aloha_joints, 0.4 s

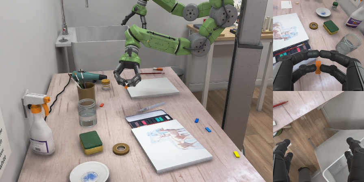R joints 0 -16 79 59 138 131 139, 559 -171 244, 31 10 -95, 95 -8 30, 126, tips 18 -74 147, 18 74 147, -18 74 147, -18 -74 147. L joints 21 -20 45 82 101 109 -52, 394 506 142, -5 73 -69, 98 15 9, 0, tips 18 8 130, 18 -6 130, -18 -12 131, -18 11 131. Torso joints 720. Base. Camera 66 1479 592, 25 -87 -42, -96 -28 0
[0.370, -0.354, 0.791, 1.428, 1.764, 1.899, -0.904, 0.00, 0.018, 0.008, 0.130, 0.018, -0.006, 0.130, -0.018, -0.012, 0.131, -0.018, 0.011, 0.131, -0.002, -0.272, 1.374, 1.030, 2.417, 2.279, 2.419, 1.00, 0.018, -0.074, 0.147, 0.018, 0.074, 0.147, -0.018, 0.074, 0.147, -0.018, -0.074, 0.147, 0.720, 0.000, 0.000, 0.000]

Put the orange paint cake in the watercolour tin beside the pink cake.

[0.560, -0.331, 0.730, 1.378, 1.705, 1.947, -0.735, 0.00, 0.018, 0.007, 0.130, 0.018, -0.004, 0.129, -0.018, -0.007, 0.129, -0.018, 0.006, 0.129, -0.003, -0.271, 1.374, 1.029, 2.416, 2.278, 2.420, 1.00, 0.018, -0.074, 0.147, 0.018, 0.074, 0.147, -0.018, 0.074, 0.147, -0.018, -0.074, 0.147, 0.720, 0.000, 0.000, 0.000]
